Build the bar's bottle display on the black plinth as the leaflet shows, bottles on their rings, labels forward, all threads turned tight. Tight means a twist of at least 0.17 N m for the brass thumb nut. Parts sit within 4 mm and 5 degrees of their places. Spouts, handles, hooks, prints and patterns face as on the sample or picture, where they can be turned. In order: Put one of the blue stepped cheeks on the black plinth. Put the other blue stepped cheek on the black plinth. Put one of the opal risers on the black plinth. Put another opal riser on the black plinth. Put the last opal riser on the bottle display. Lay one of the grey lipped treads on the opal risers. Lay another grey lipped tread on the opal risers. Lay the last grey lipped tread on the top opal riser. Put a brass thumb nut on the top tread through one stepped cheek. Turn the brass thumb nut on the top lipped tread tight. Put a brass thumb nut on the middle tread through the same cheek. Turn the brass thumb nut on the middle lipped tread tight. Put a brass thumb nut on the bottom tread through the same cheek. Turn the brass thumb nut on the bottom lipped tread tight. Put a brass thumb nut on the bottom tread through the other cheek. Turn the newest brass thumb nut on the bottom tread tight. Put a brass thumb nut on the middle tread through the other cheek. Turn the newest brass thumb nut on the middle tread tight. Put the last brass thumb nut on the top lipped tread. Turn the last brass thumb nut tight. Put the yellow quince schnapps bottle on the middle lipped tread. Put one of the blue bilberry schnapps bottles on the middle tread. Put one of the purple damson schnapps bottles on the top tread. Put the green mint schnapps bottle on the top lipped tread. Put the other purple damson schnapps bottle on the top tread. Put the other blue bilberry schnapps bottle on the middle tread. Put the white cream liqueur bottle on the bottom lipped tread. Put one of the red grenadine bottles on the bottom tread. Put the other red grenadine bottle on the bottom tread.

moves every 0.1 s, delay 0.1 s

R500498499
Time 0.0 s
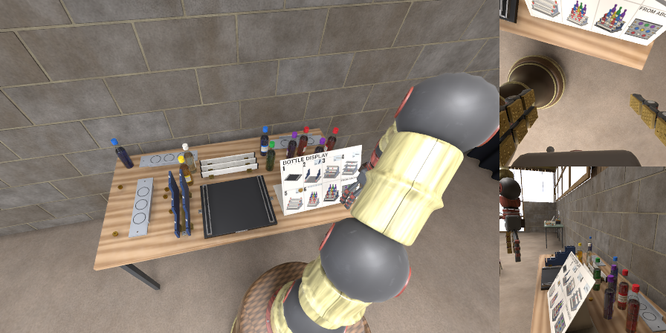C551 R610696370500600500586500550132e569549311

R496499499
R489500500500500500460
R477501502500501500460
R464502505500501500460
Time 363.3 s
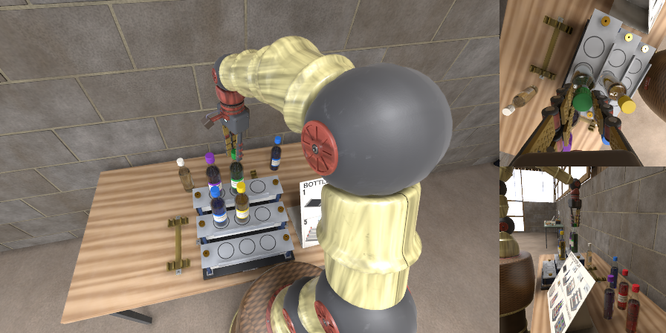C551 R491639377500600500561500421027e530534285

R502500499500500500500
hold
hold
R501502499500500500520
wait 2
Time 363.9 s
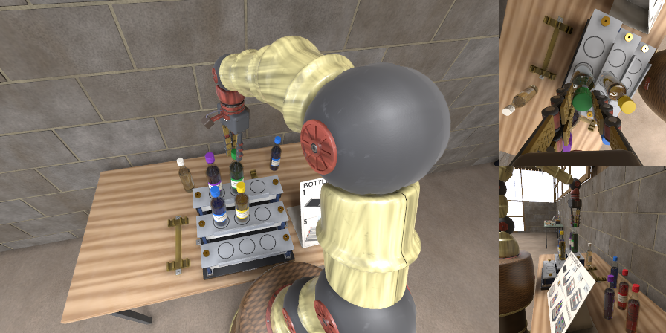C551 R491639377500600500561500420027e530534286

hold
hold
R502498499500500500500
hold
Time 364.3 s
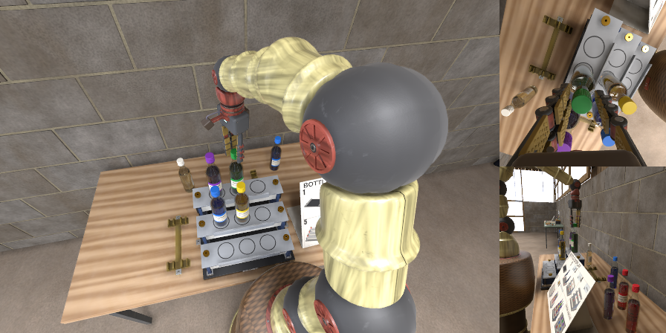C551 R491640377500600500561500421042e529534286

R501498499
R501497499
R501492499
R501485499
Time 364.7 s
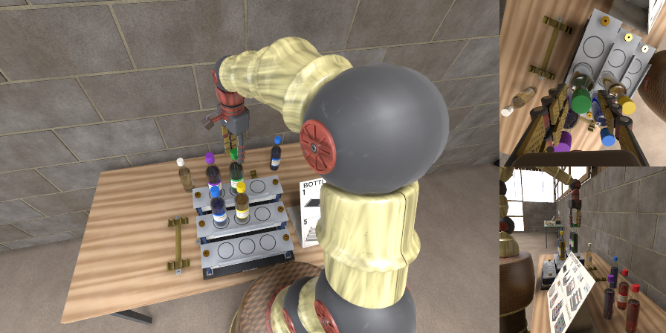C551 R491640377500600500561500421047e529534286

R503476500
R507472502500501500507
R518477506500502500500
R530487510500503500500
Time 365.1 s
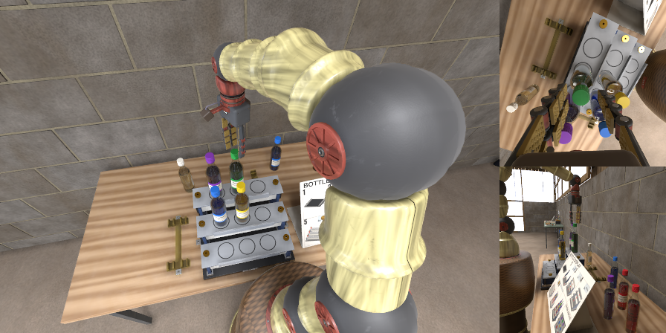C551 R492631378500600500560500420047e531533284

R545500515500506500500
R555509519500508500500
R559515521500510499500
R559518521500511499500
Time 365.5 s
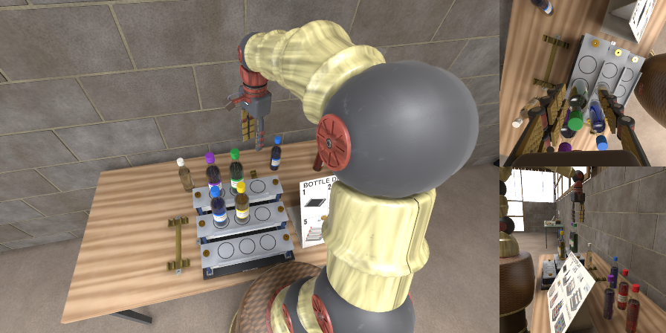C551 R508630384499600500554500416054e533533285

R558522520500512499500
R558523520501513499500
R558524520501513499500
R557525519501513499500
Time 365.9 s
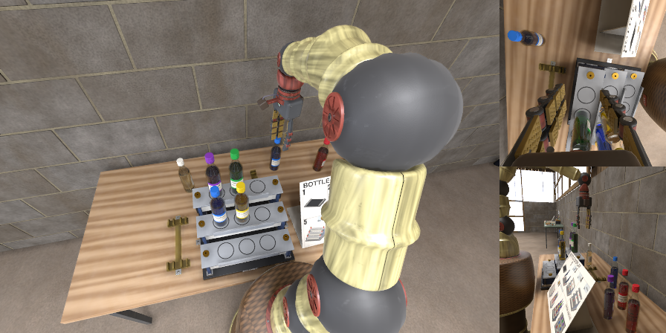C551 R532639393499600499538500408054e537535294

R556527519500514498500
R556527519501514498500
R556527519501513499500
R555526519501513499500
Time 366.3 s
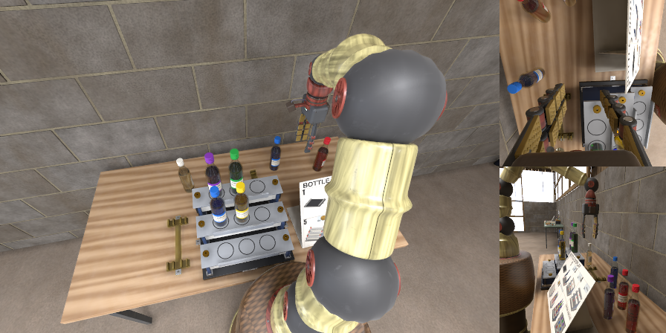C551 R556651402499600499519499402054e543540306

R555526519501513499500
R555527519501513498500
R555527519501512498500
R555526519501511499500
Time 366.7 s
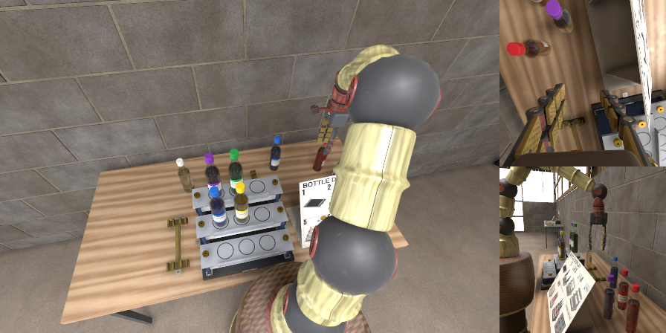C551 R579663410499600500500500400054e553548319

R554526519501510499500
R551525518501509499500
R543521515501507499500
R534515511501505499500
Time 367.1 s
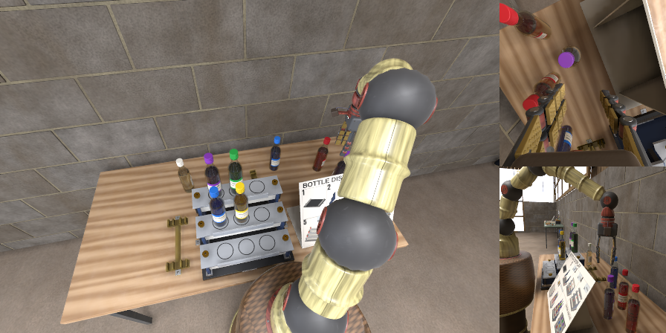C551 R602674418499600499485499401054e565559331

R522510507
R513505504
R505501502
R501499500500501499500
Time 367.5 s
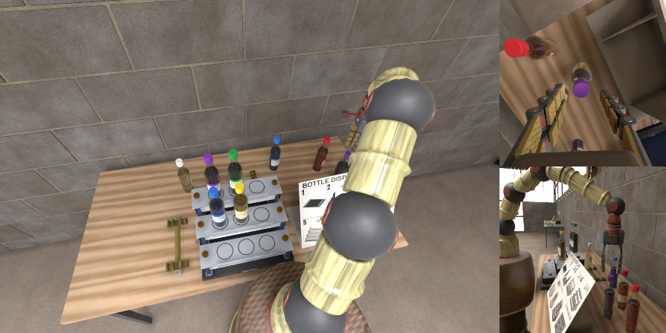C551 R613680422499600500481500402054e571566336

hold
hold
R500498499
hold
hold
